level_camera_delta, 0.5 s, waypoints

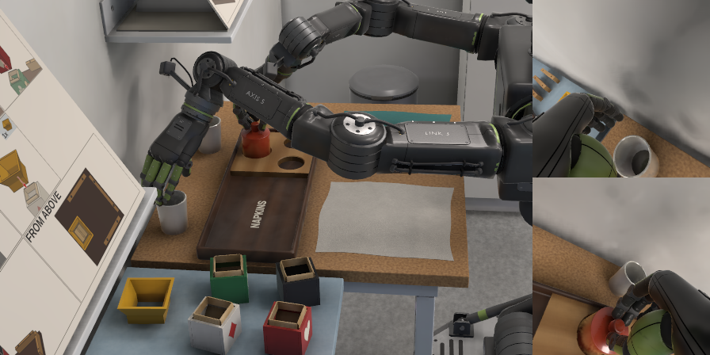R -74 850 1619, 1 100 1, -91 0 42, 15, tips 15 31 125, 21 62 125, 4 61 125, -12 57 122, -28 58 110. L -230 837 1383, -13 99 11, 62 0 78, 82, tips 15 2 124, 21 -95 125, 4 -95 125, -12 -96 122, -28 -96 107. Base. Camera 937, -3 52 85, 100 6 0

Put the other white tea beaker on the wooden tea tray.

R473481515494520506567t500467500i500534500m500534500r500537501l500538497 L500500500t500500500i500499500m500499500r500500500l500500500 B500500500
